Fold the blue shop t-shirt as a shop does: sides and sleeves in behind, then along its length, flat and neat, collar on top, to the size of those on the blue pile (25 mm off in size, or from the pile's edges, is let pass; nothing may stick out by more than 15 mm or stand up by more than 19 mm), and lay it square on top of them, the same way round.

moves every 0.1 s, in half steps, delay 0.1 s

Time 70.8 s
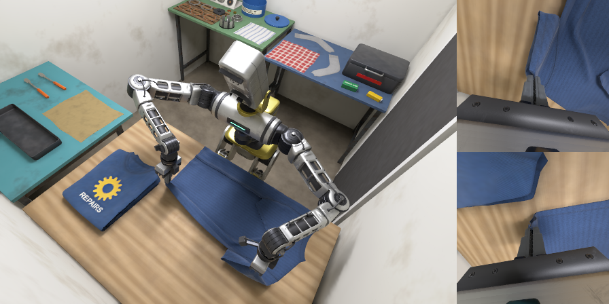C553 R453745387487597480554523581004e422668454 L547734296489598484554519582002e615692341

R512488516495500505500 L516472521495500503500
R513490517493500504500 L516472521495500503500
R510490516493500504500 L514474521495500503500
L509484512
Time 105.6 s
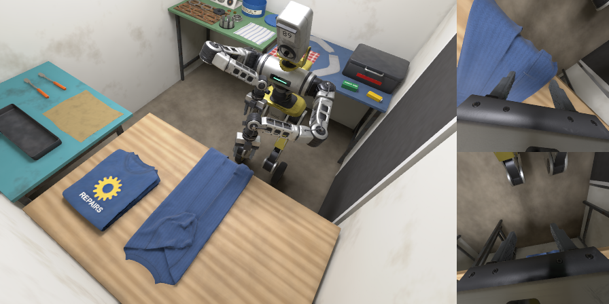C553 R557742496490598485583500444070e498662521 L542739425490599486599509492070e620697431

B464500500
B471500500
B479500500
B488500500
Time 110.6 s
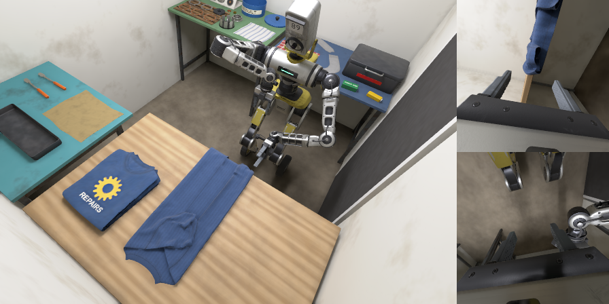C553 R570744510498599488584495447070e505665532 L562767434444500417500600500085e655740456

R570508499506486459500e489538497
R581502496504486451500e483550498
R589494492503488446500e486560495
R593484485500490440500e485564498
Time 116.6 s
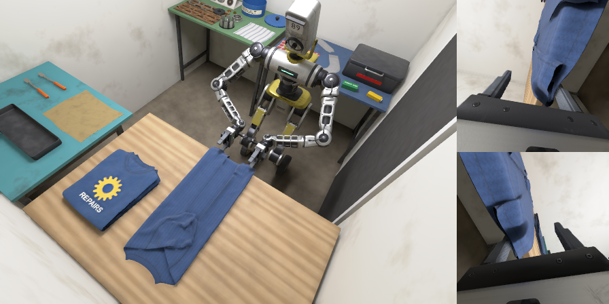C553 R509758444445500417500400500085e507739552 L548758418445500417500600501085e646735452

R500486500 L500486502
R498486500 L500486500
R498486500 L500488500
R500490500 L500492500
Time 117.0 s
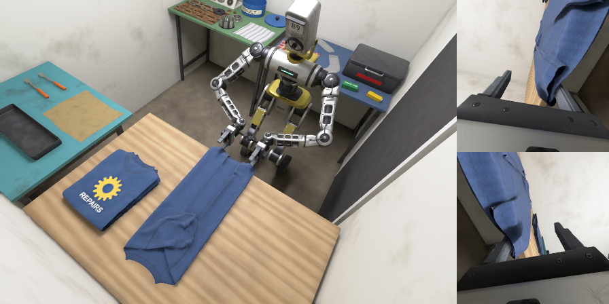C553 R509755445445500417500400500085e506738552 L548755418445500417500600501085e647734452

hold
hold
hold
R500506500500500500488 L500506500500500500488
R500512500500500500476 L500510500500500500476
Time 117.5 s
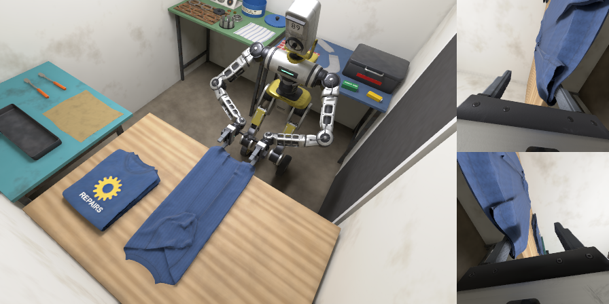C553 R509754445445500417500400500082e505738552 L548755418445500417500600501085e647733451

R500514500 L498514500
R500512500500500500488 L498512500500500500488
R500512500 L500512500
R500514500500500500488 L502512500500500498487e496498499
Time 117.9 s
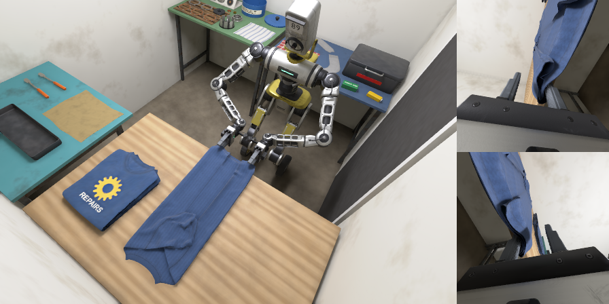C553 R509757445445500417501400500049e506739552 L548757419445500417500600501049e646734452

R500514498 L500514500
R500512498500500498488 L500512498498500500488
R500512500 L500514500
R500512500500500500487 L500512500500500500490
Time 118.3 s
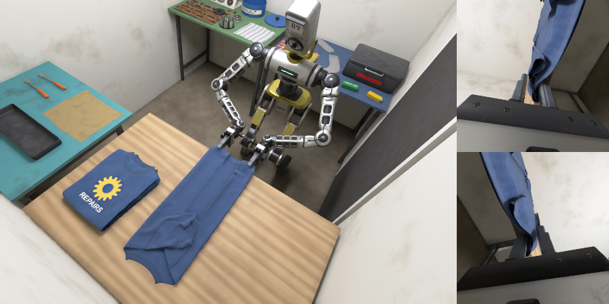C553 R509760445445500417500400500025e507740552 L548761418445500417500600500024e645735453

R500512500 L498512500500502500490
R500512500500500500494 L500512498500502500493
R500510500500502500494e500498494 L500510500500500500493
R500508500 L500508500
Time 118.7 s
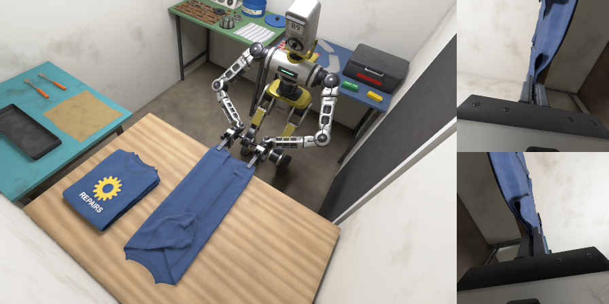C553 R509763445444500417500400500005e508740551 L548763418444500417500600500005e645736453

hold
hold
R500500500500500500490
L500500500
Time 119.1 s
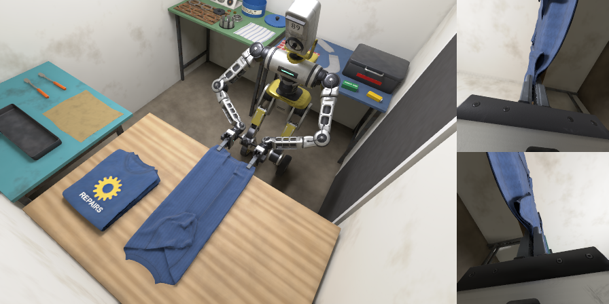C553 R509763445444500417500400500005e508740551 L548764418444500417500600500005e645736454

hold
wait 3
R507484511501498498500 L507484511503500497500
R513468519505498497500 L513468519507500496500
R514460523507500496500 L516460523509500496500
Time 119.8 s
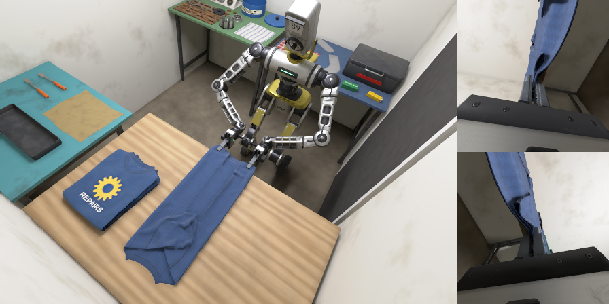C553 R510762445445501417499400500004e507740552 L549762419444501417501600501005e646736453

R516462523509500494500 L518462522509500494500
R516462523507500494500 L516460523507500494500
R516460523507500496500 L516460523507500496500e511480487
R516462523507500494500 L516462523507498496500
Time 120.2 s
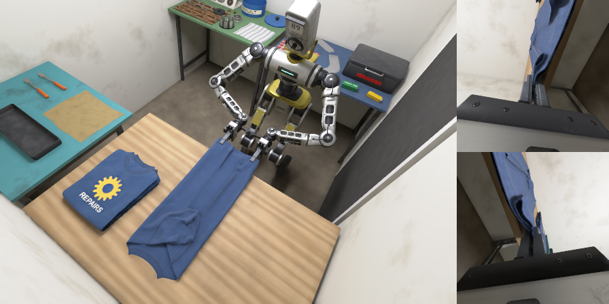C553 R513753451445509417495400493004e503736556 L553753425444510417505600508005e651731450

R516462523507500494500 L516462521507498494500
R516458521509500494500 L515458519509500494500
R513456519509500494500 L515454519509500494500
R513456517509500494500 L513454519509500494500
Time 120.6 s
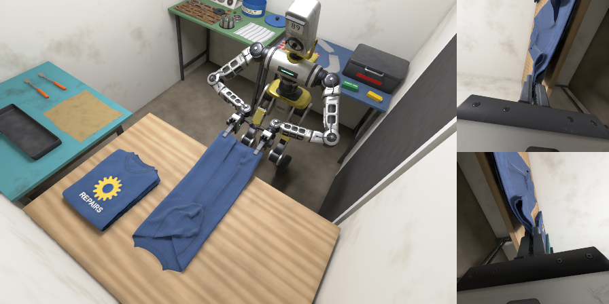C553 R516744456446516418491401487004e500733557 L556744430445517418509599514005e653728448

R511454518509502494500e487476491 L513456517509500494500
R513454517509502494500 L513456517509500494500
R513454517509500494500 L513454517509500494500
R513454517509500494500 L513454517509500494500e491474488
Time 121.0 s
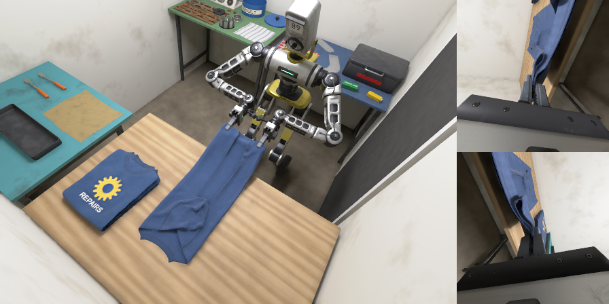C553 R519735460446523419487403481004e498729556 L558735433446524419513597520005e653725446

R513454517509500494500 L513454517509500494500
R515454519509500494500 L513454519509500494500
R513454519509500494500 L513454519509500494500
R510454516511500493500 L510454516509498494500
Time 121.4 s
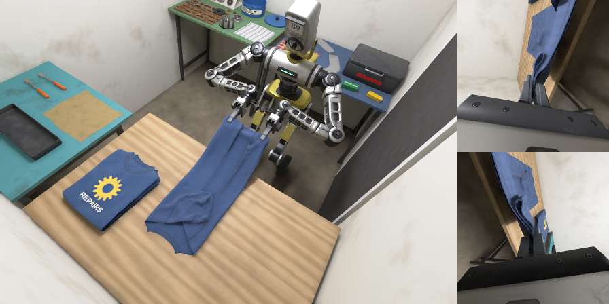C553 R522725464448531421482405474004e497726553 L561725438447532421518595527005e651720444

R509454512513500493500 L510454514511498493500
R512454514513500493500 L510454514511500493500
R510454514510502491500 L510454514511500493500
R510456514510502491500 L510454514510500491500
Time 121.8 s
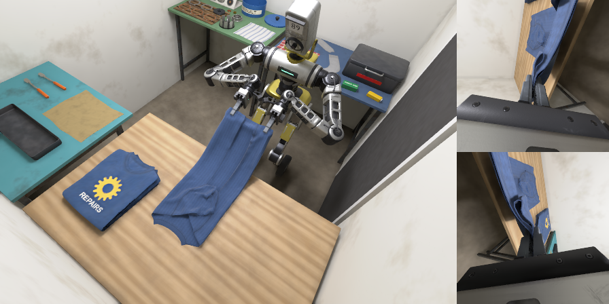C553 R524715467450540424478409466004e497720547 L564715441449541424522591534005e647715442

R510456514513500493500e500464469 L510454514512500491500e476464494
R512454514513500493500e497452472 L509454512512500491500e477452491
R509456512510500491500e494446477 L509458512511500493500e488448493
R504474507e495466489 L506474509e495466497
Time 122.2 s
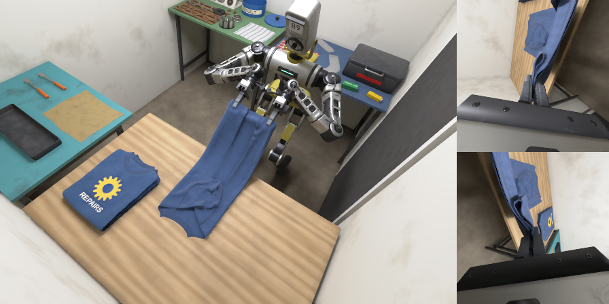C553 R526705471452550428473413459004e497712541 L566705444452550428528586542005e642707441

R500492502
hold
R500500500
hold
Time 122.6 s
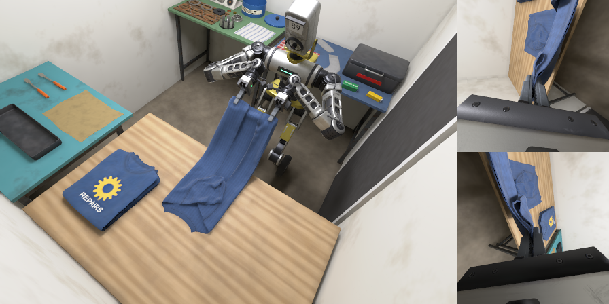C553 R527702471453552429471415457004e496708539 L566702445453553430529585544005e641702440

R500500500502500500500
L500500498
hold
L500500498
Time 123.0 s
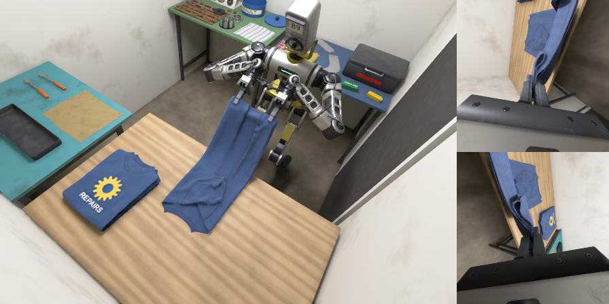C553 R527702471453553429471415456004e496708539 L566702445453553429529585544005e641702440

hold
hold
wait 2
R504490507 L503490505
R509480512498500500500e499480494 L507480513e496474499
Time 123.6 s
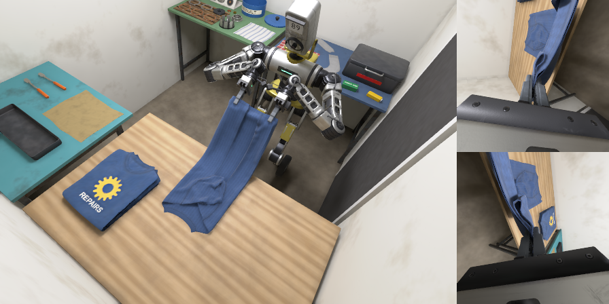C553 R527701472453553429471415456004e496708539 L566701445453553429529585544005e641702440

R512476514e493462498 L510476516e496472499
R510476514e490452502 L512476514498498500500e494474500
R509476512500500502500e491452504 L509476512e495468497
R510478514499500502500e495454503 L508476515e505460497
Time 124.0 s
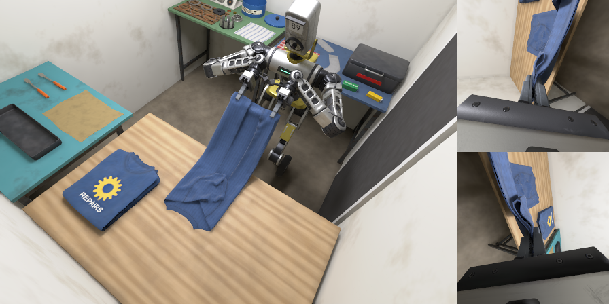C553 R529696475453552429471414457004e495701539 L568696448453552429528585544005e640697440

R510478514e495456505 L510478514e506456499
R510476514e495456505 L510476514498500500500e506460499
R509476512500500500500e499458504 L509476512e508462498
R509480512e499462504 L509480512e508464500
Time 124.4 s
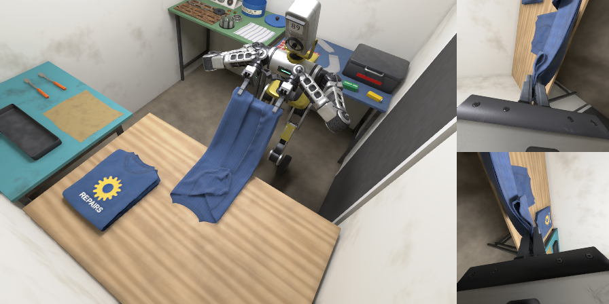C553 R531691478452551428472414458004e494691540 L570691451453551428528586543005e641688439

R506488507e500480502 L506488509
R503496503500500500500e500494500
Re500498500
hold
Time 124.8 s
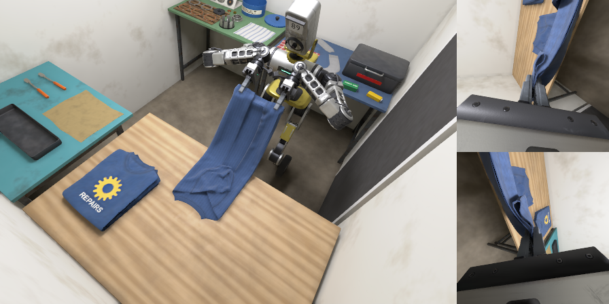C553 R532689479452550428472414458004e494686540 L571689452453551428528586543005e642683440

hold
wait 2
R503498503497500503500 L503498503497500503500
R504496507495502503500e499488502 L506496509493502506500e508490500
R506494509493502504500e499482504 L509494510491502506500e509482502
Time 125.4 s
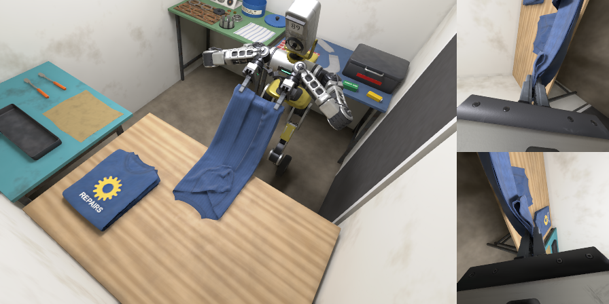C553 R532689479451548427473413460004e494685540 L571689453452549428527587541005e642683440

R506494509495500503500e499484504 L508494508493500506500e505486503
R503498505 L503498505
L500500502
hold
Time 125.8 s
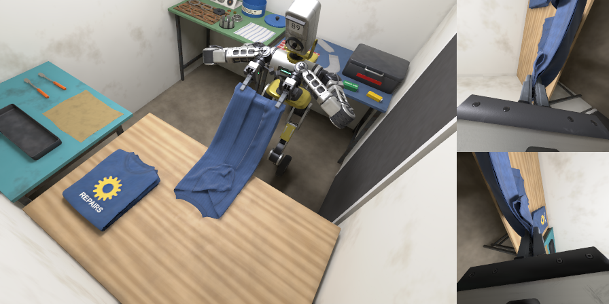C553 R533688481450545426475411463004e494683541 L573688455450545426525589537005e643681440

hold
B501500500
B505500500
R500500500 B515500500
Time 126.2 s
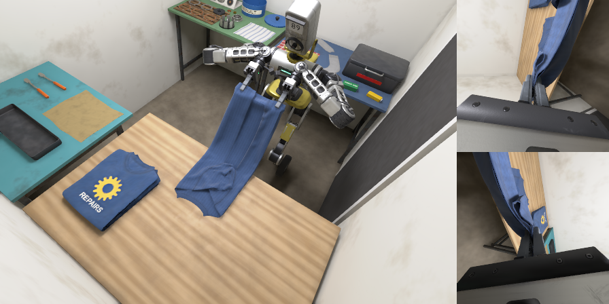C553 R533688481450545426475411462004e494683541 L573688455450545426525589538005e643681440

B526500500
R498502499500500500500 B537500500
R500500498 B546500500
B554500500
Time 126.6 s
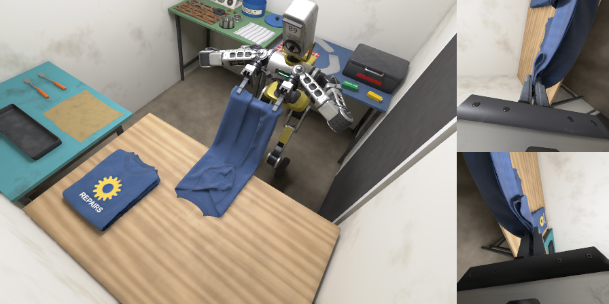C553 R527688473450545426475411463004e488683533 L567688446450545426525589537005e637681431

B560500500
B564500500
B565500500
B565500500
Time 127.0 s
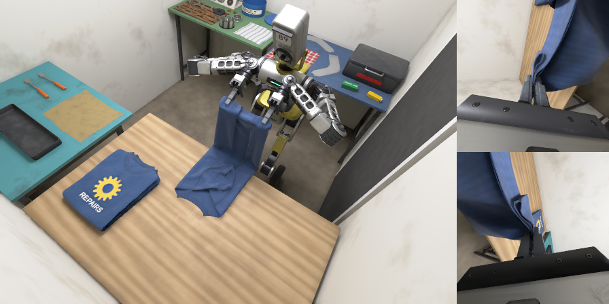C553 R513688451450545426475411463004e474683511 L553688425450545426525589538005e623681410

B564500500
B560500500
B554500500
B547500500
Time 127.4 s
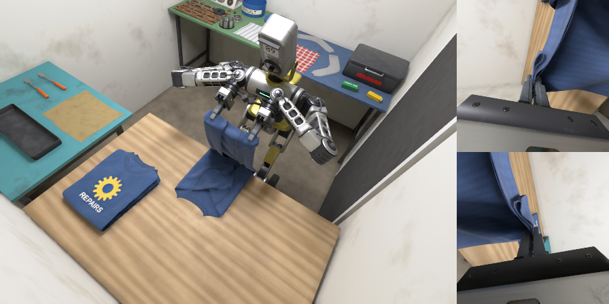C553 R496688425450545426475411463004e455683483 L535688399450545426525589538005e604681382

B538500500
R500500502 B528500500
B517500500
hold
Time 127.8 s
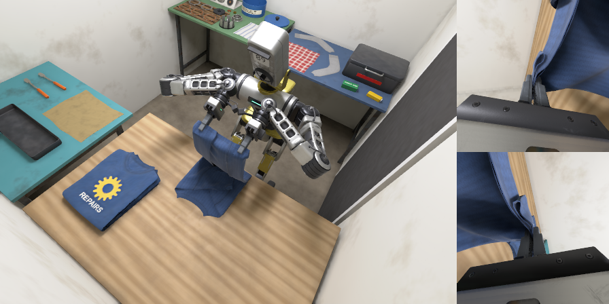C553 R488688413450545426475411463004e449683473 L527688387450545426525589538005e598681372

hold
B500500500
hold
hold
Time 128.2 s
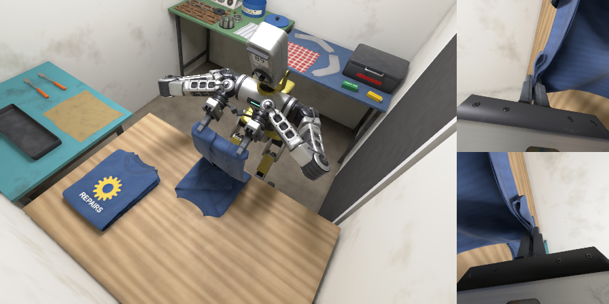C553 R487688412450545426475411463004e448683472 L527688386450545426525589538005e597681371

hold
hold
hold
hold
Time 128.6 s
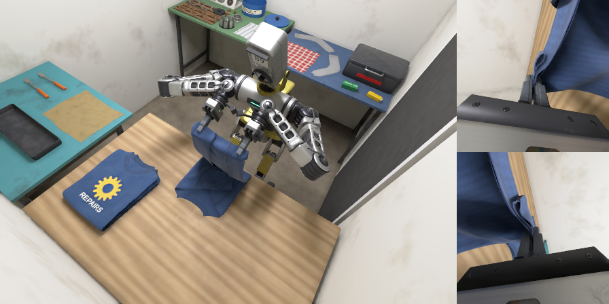C553 R487688412450545426475411463004e448683472 L527688385450545426525589538005e597681371

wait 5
R497510495509500494500e498492507 L497510495509500494500e508492500
R494520491517500487500e495484514 L496520491517500487500e516486500
R492524492521500484500e496482517 L495524489521500484500e518482500
R494526491521500484500e496482517 L495524489521500484500e516482500
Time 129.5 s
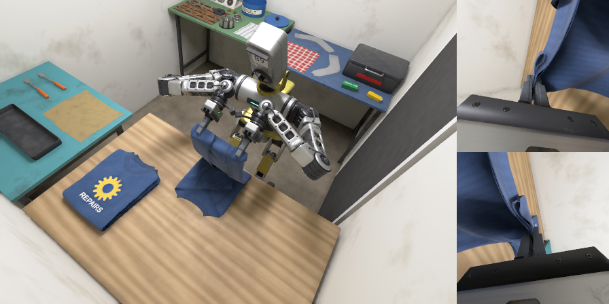C553 R487690411452552429471414457004e448681473 L526690384452552429529585543005e598679371

R493524489521498484500e498482515 L493524489521500484500e515480502
R491524490523498484500e497482513 L493524489521500484500e515482502
R492524492523500484500e499482511 L495524489521500486500e512482505
R494524491521500484500e500484508 L495524489521500484500e511486501
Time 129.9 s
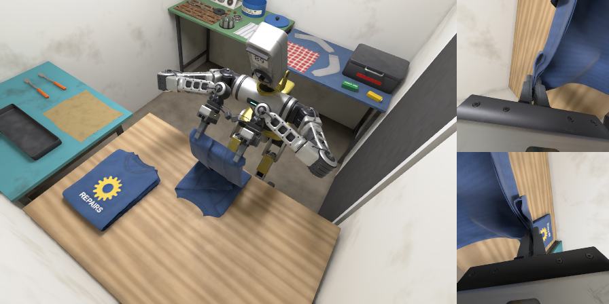C553 R485696409459568439462426444004e447678476 L525696382459568439538574556005e602675371

R493524489519500485500e500494502 L495524489521500484500e502496501
R491526490521500484500 L493526489521500484500e496506499
R491534488523500484500 L493534487523500484500
R490542486523500484500 L492542485523500484500
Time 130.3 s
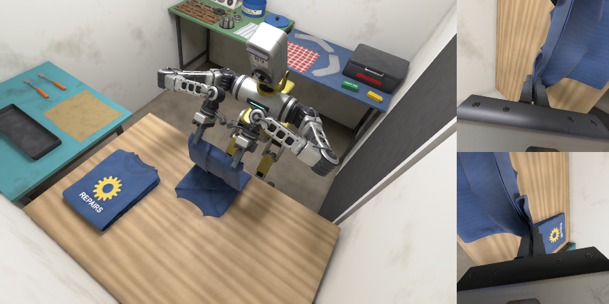C553 R483701406467581451455441433004e447676477 L524701380468581451545559567005e602674372

R490546486523500484500 L490546484521500486500
R490544486521500484500 L490544484521500486500
R490544486521500484500 L490544486523500484500
R488546486523500484500 L490546486523500484500
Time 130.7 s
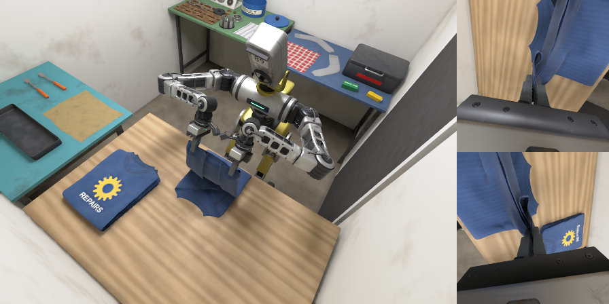C553 R481712403479592468448461424004e448682473 L522712376478592468551539577005e599680371

R488546484523500484500 L490546484523500484500
R490546484523500484500 L492544484521500484500
R490546486521500484500 L492546484521500484500
R490546486521500484500 L490546486521500484500
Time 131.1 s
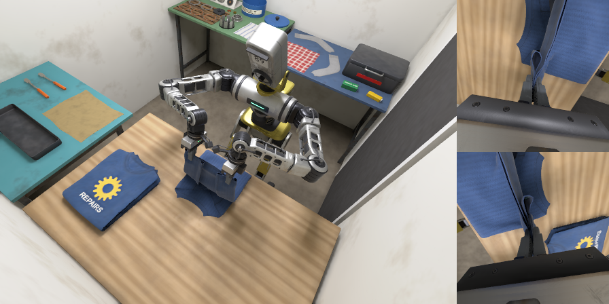C553 R479721400488598483445479419004e449685469 L520721373488598483554521581005e595684371

R488546486519500485500 L490544486519500487500
R491544488517500487500 L492546485517500487500
R491544488516500490500 L492546485516500488500
R491544488516500490500 L490546486516500490500
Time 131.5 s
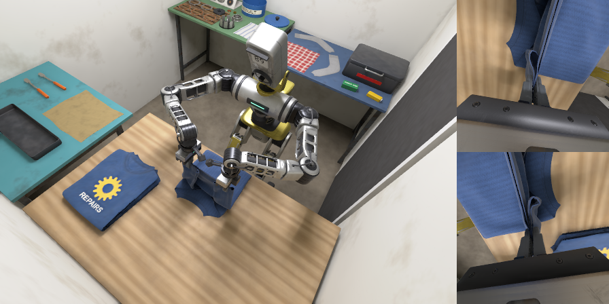C553 R477731397499600498444498417004e452690464 L518731369499600498555502583005e590689371

R491546488516500488500 L491544488516500490500
R490546486516500488500 L493544487514500488500e472516511
R490546486516500490500 L490546486514500488500e468512514
R493544487514500490500 L490544486514500490500
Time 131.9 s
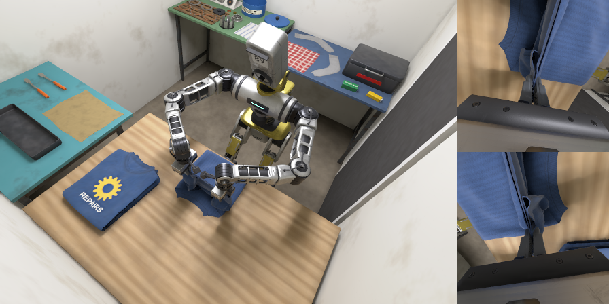C553 R475741394507599510445513418004e456695458 L516741366507599510555488583005e583694373

R493540489511500493500 L491538490511500493500
R494530491505500497500 L494530491505500497500
R494528493503500497500 L496530493503500497500
R494528493503500497500 L496528493503500497500
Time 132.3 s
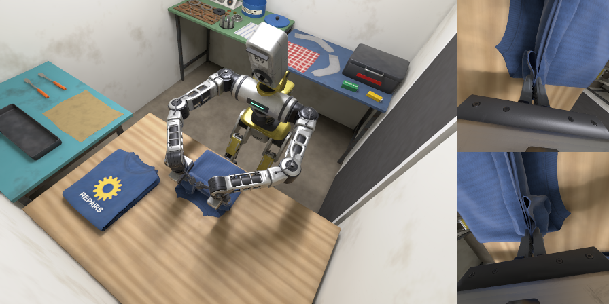C553 R473749391513597518446522419004e461699453 L514749364512597519554478581005e576697376

R494530493504500499500 L494530493
R496528493504500499500 L494526493501500498500
R497516497 L497516495
hold
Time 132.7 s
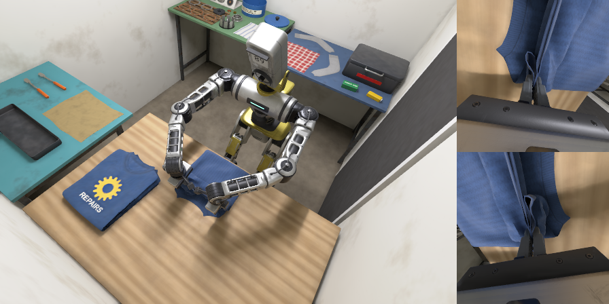C553 R472755390514597521446526420004e465701450 L513755362514597521554475581005e572700378

R498500500
hold
hold
hold
